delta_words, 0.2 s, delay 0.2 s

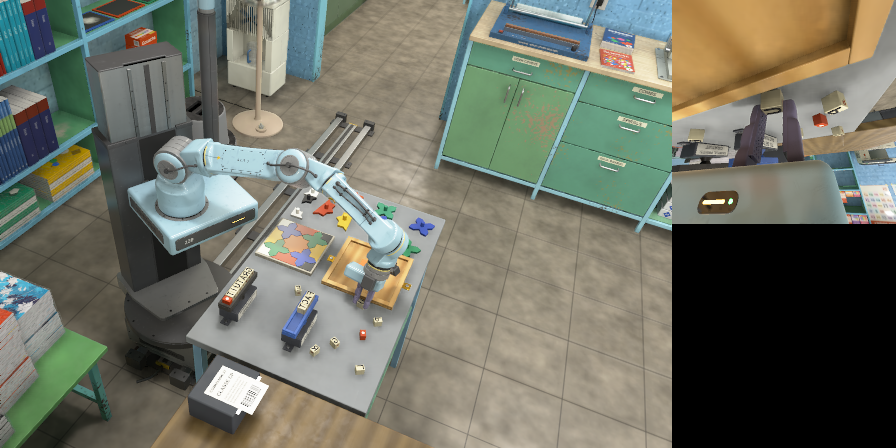R 200 1116 983, -19 93 -30, 84 0 -54, 20. Base. Camera 1140, 7 65 75, 99 -11 0

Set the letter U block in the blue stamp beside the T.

R up 3 tipaway 0 close 8 B500500500
